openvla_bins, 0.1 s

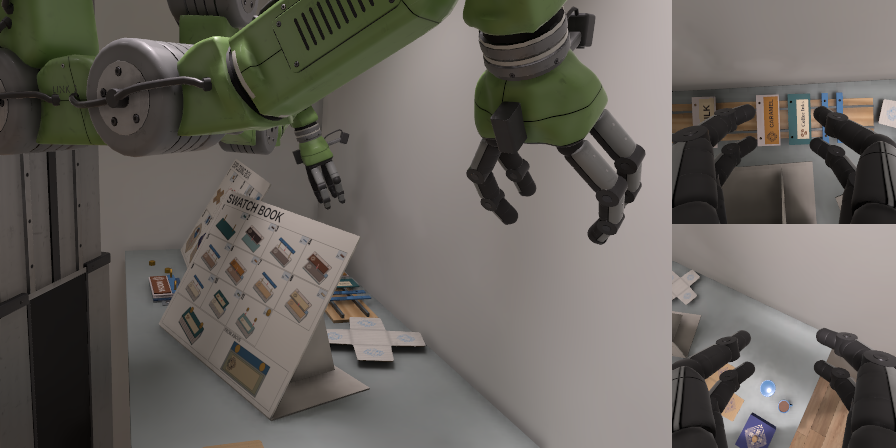R 193 -16 550, 37 69 62, 73 19 -66, 63, tips 18 -40 147, 18 40 147, -18 40 147, -18 -40 147. L -13 -63 1517, 32 90 29, 23 22 -95, 56, tips 18 36 147, 18 -36 147, -18 -36 147, -18 36 147. Base. Camera 496, 6 -97 -22

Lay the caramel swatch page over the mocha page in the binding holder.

128 128 128 128 128 128 130 128 128 128 128 128 128 128 128 128 128 128 128 127 143 139 127 125 131 115 128 128 128 128 128 128 128 128 128 128 128 128 128 128 128
